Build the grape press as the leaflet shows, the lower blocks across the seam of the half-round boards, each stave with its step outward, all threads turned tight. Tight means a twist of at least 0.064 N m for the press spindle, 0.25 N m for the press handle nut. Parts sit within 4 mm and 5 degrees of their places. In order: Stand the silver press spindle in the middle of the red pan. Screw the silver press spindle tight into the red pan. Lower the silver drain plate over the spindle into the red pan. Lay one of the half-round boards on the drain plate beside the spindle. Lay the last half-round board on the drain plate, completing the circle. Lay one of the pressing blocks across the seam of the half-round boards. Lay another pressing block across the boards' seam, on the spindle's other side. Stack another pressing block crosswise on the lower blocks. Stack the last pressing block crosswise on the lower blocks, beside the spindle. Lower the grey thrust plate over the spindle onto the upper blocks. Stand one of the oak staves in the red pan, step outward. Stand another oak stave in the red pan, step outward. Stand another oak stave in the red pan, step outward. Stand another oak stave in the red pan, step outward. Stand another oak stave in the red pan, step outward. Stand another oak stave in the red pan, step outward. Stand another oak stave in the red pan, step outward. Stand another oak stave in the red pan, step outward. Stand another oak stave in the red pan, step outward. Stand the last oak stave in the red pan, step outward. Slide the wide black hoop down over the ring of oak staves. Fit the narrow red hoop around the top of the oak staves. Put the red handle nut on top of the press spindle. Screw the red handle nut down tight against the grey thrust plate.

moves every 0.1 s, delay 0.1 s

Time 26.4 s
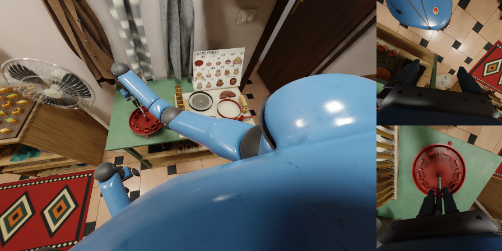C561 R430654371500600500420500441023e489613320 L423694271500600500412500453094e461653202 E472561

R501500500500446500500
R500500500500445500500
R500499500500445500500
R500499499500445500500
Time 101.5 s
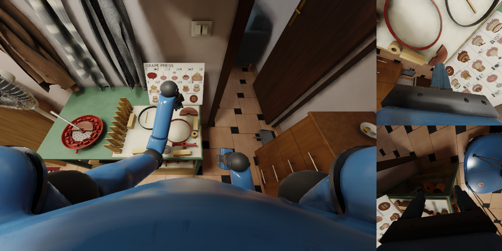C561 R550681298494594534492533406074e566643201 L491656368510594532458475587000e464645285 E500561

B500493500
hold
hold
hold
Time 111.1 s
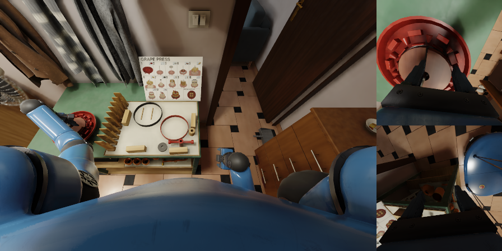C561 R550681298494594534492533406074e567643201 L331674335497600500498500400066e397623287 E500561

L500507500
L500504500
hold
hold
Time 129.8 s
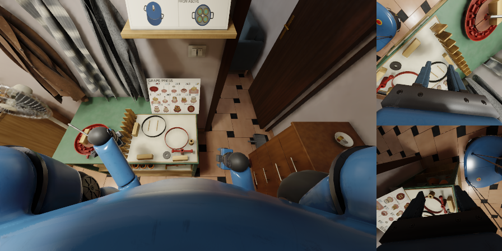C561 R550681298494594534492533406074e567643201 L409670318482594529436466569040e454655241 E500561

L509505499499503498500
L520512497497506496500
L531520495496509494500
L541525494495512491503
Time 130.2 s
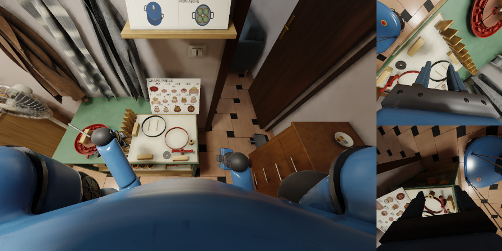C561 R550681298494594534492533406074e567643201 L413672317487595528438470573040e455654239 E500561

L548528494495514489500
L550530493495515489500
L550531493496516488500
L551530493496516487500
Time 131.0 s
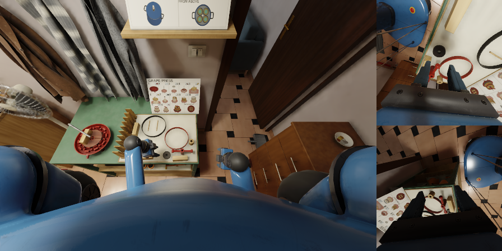C561 R550681298494594534492533406074e567643201 L458700311530595511474497597043e455653226 E500561

L547528493500513485500
L541526495501511487500
L527521497501508491500
L514516498501504494500
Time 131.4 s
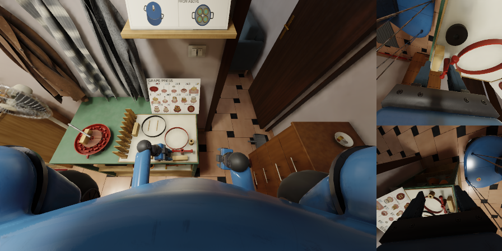C561 R550681298494594534492533406074e567643201 L478713308550587503493500600043e453653226 E500561

L505509500
hold
L500499500500500500500
hold
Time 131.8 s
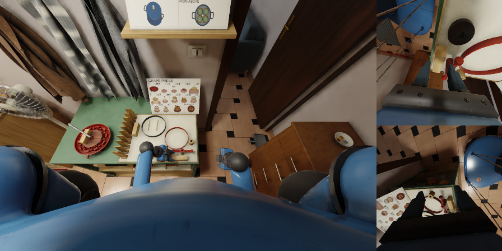C561 R550681298494594534492533406074e567643201 L480716308553585503494500600043e452653227 E500561

L500501500
L501510500
L502519500
L501522500
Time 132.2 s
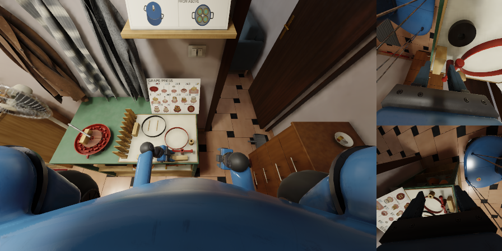C561 R550681298494594534492533406074e567643201 L480719308553585503495500600043e452653228 E500561

L500520500
L500511500
hold
L500500500
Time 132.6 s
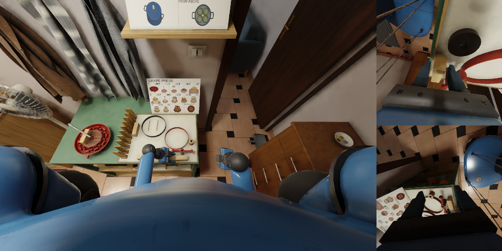C561 R550681298494594534492533406074e567643201 L480726308553585503495500600043e452653229 E500561

L500500500500500500474
hold
hold
hold
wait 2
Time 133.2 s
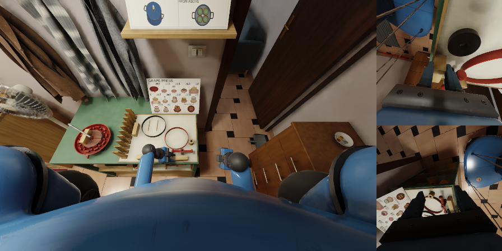C561 R550681298494594534492533406074e567643201 L480726308553585503495500600029e452653229 E500561

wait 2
L500490500
L500478499
L498467495501498501500
L494459494503494502500
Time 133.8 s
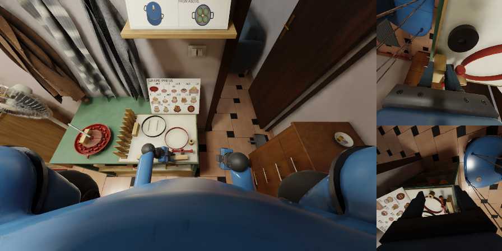C561 R550681298494594534492533406074e567643201 L480721307553585503494500600029e452653228 E500561

L488454502506484505500
L483453515509473508500
L478456529511465508500
L474460539512460506500
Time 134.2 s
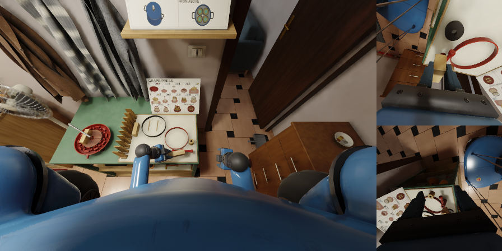C561 R550681298494594534492533406074e567643201 L475702309542588522471490595029e452650216 E500561

L473463541513460503500
L476466537514464499500
L482474527512474497500
L488483517508484498500
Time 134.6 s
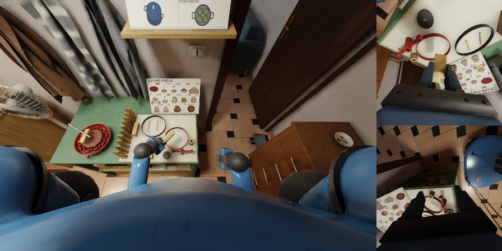C561 R550681298494594534492533406074e567643201 L464685326515582556425473560029e449649214 E500561

L494491509505492499500
hold
hold
L500500500500500500500
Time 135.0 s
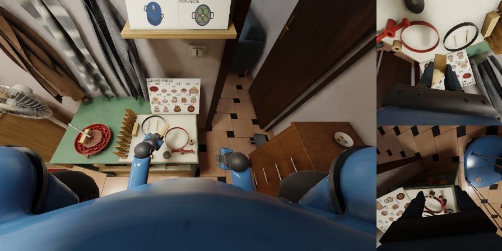C561 R550681298494594534492533406074e567643201 L461681330508577564416470545029e448649214 E500561

hold
B500501500
B500505500
B500511500
L499500500 B500518500
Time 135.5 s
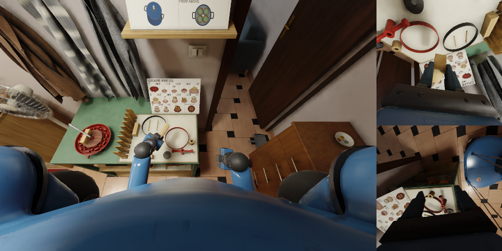C561 R550681298494594534492533406074e566643201 L460681330507577564416470545029e448649214 E500561

B500524500
B500529499
B500533499
B500537500
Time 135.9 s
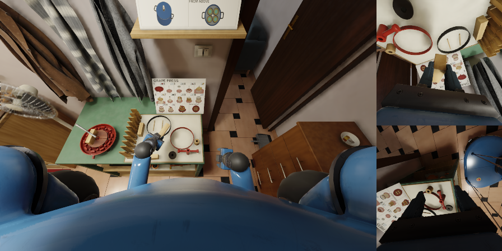C561 R550681298494594534492533406074e569643201 L461681330507577564416470545029e450649214 E500561

B500542500
B500546499
B500549499
B499552499
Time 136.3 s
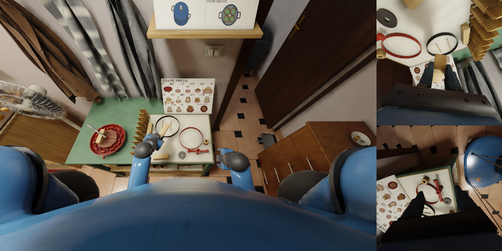C561 R550681298494594534492533406074e569643201 L461681330507577564416470545029e450649214 E500561

B499554500
B500557500
B500557499
B500557499
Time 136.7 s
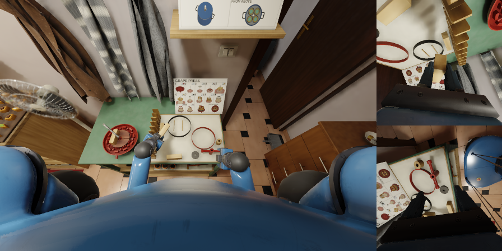C561 R550681298494594534492533406074e570643201 L461681330507577564416470545029e451649215 E500561

B500556499
B500556499
B500554499
B500553500
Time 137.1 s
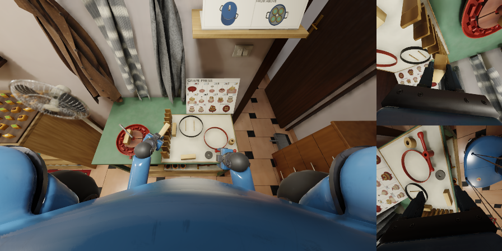C561 R550681298494594534492533406074e570643201 L461681330508577564416470545029e451649214 E500561

B500550500
B500546499
B500542499
B500538500
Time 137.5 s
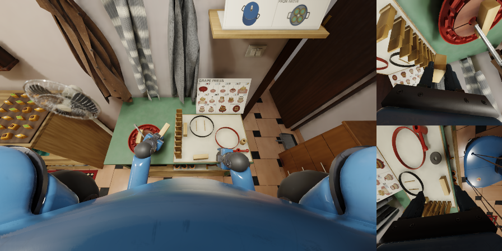C561 R550681298494594534492533406074e570643201 L461681330508577564416471545029e451649214 E500561

B500534500
B500528499
B499523499
B500517500
